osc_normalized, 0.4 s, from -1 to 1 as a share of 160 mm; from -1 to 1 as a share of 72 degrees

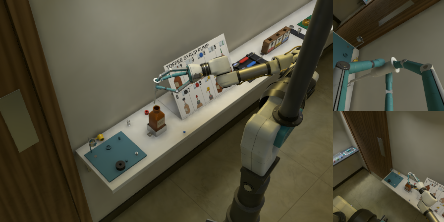R 565 -116 308, 63 75 -18, 72 -49 49, 12, tips 0 -15 199, 3 3 196, -16 10 199. Base. Camera -192 814 1410, 41 -55 -73, -79 -61 1

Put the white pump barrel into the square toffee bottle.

[0.009, 0.024, -0.147, -0.052, 0.047, 0.000, 0.99, 0.000, 0.000, 0.000, 0.000, 0.000, 0.000, 0.000, 0.000, 0.000, 0.000, 0.000, 0.000]
